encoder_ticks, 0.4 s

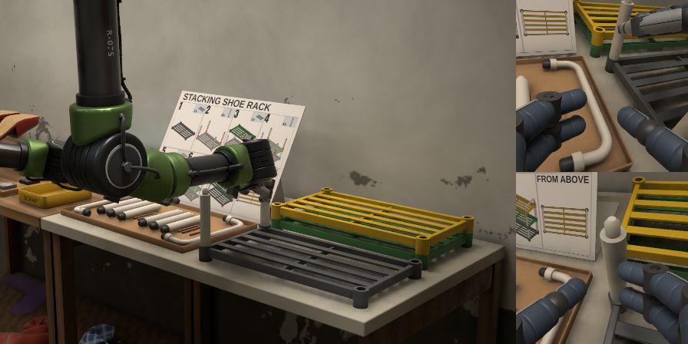R joints 1 -6 94 68 -67 28, 570 -86 115, 80 33 -50, 36 -93 -4, 24, tips 0 -21 145, 12 20 146, -12 20 146. L joints -14 -27 104 82 -50 13, 427 24 108, 84 -38 -39, -38 -92 8, 24, tips 0 21 145, 12 -20 147, -12 -20 146. Torso joints 672. Base. Camera -673 -1201 541, 73 65 -22, 67 -75 1
2057,1974,3116,2826,1284,2371,24,0,-21,145,12,20,146,-12,20,146,1889,1746,3228,2982,1475,2202,24,0,21,145,12,-20,147,-12,-20,146,672,0,0,2048

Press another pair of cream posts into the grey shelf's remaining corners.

1939,1998,3182,2632,1312,2744,25,0,-21,145,12,21,146,-12,20,146,2058,1818,3270,2754,1299,2539,24,0,20,145,12,-20,147,-12,-19,146,672,0,0,2048
